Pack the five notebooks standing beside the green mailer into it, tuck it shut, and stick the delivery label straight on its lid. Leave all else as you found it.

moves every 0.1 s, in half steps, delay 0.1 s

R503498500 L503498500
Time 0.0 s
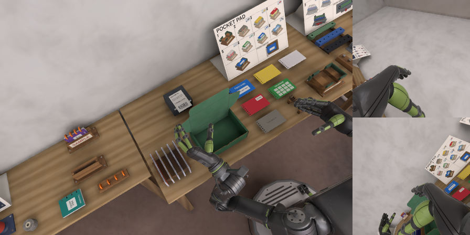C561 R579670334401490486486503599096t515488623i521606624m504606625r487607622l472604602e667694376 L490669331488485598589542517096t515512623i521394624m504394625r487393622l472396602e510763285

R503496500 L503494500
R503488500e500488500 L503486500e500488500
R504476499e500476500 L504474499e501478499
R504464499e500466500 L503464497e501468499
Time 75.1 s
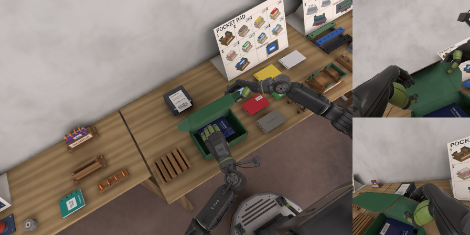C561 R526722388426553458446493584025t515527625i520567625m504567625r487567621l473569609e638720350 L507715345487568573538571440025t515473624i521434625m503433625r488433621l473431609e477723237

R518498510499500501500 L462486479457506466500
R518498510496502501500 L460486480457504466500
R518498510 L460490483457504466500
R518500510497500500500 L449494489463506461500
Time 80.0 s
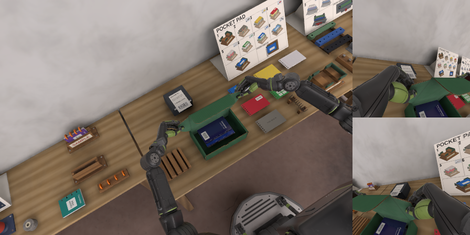C561 R536722392423550460451496587001t515538626i521554626m504554626r487553622l472553609e646720349 L471722357577550541545504411001t515462625i521446626m504446625r488447622l473447609e472713246

Rt503529487i499489494m501492496r501496498 Lt502476491i499511496m500502498
Rt503530486i499486494m501491496 Lt503470487i499515494m500505497r501504498
Ri499486493m501490495 Li498516493m500506496r501506497
R503498497500504500500 L503498497500498500500
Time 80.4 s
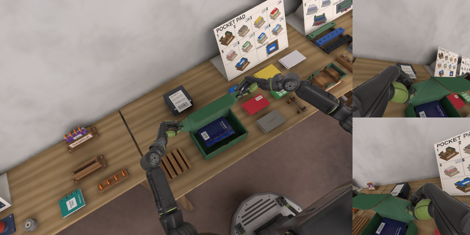C561 R536722392423550460451496587000t516542625i521554625m504553625r488552622l472550609e646720349 L471722357577550541545504411000t516459624i521446626m504447625r487449622l473449609e472713246

R503498494500508500500 L503498494500492500500t503474488m501506497r501505497
R504498490500516500500 L504498490499484501500i502517492e491496469
R506498486500524500500 L507498487499476501500r501505498
R507498482500530500500 L510498484499468501500
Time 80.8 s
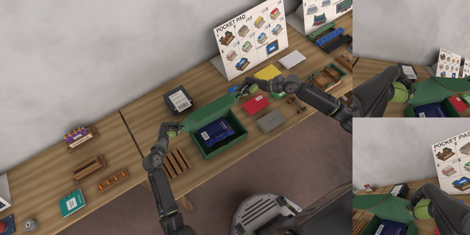C561 R536723392421550465457496590000t516542625i522554625m505553625r488552621l472550609e647721348 L471722357574550545550505414000t515459624i516446625m504447624r488449622l473449609e471713242

R506500480500536500500 L513498484500464500500
R504500482500538500500 L514498486500464500500
R503500483500538500500 L516498487499464499500
R501500484500538500500 L518500490499462499500
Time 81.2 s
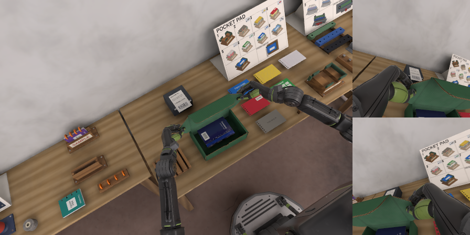C561 R537722388415551486481495598000t516542625i522554625m505553626r488553622l472550609e647729341 L473722354559551562570505429000t515459624i517447625m504447625r487448622l473449609e469711231

R500500483499540501500 L517500491501462499500t502474488
R500500480499540501500 L520500491501462499500
R497500477499538501500e445532456 L523502491499462499500
R494500475500536500500 L525502494499462499500
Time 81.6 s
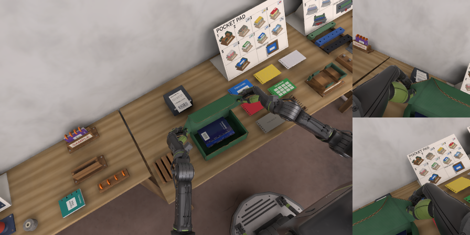C561 R537722386414550511510495599000t516541625i522554625m505553626r487553622l472550609e637739331 L476721353540550577587505451000t515459624i517447625m504447625r487448622l473449609e476721230

R490500473500534500500e445518465 L528502494499466499500
R487500473499530501500e453506482 L531502497499470499500
R483500475499524501500e460496497 L533502501499474499500
R482500479499520501500e465492504 L530502504500478497500i503518492
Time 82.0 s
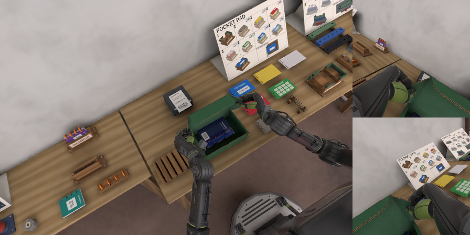C561 R536722381420550533535495593000t516542625i522554625m505553626r488552621l472550609e627742324 L480721351519550584597506475000t515459624i517446625m504447625r487450622l473449609e486732236

R483500483500514500500e472492506 L525502506499484499500
R487500487500508500500e479494504 L520502506499492499500
R491500492i498484494m499490495r500499500
Lt500474488m500504498
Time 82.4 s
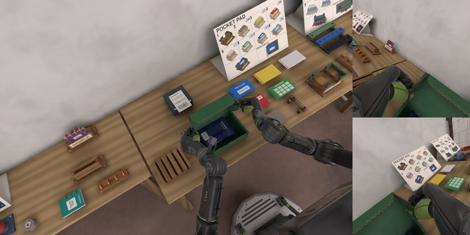C561 R533722379425550543547495588000t516542625i522555625m505553625r488550620l472550609e621741325 L483721351508550586599505488000t516459624i518445625m504447624r488452621l473449609e492737241

hold
hold
R500502497494500500500t502514495i500491497m501495498e497496506 L506500500499498496500t499487495i501511496m500502499r500501500
R503502494492502503500t501500500i501500500m501500500e497494508 L506500497499496490500t500501500i500501500m501500500r500501500
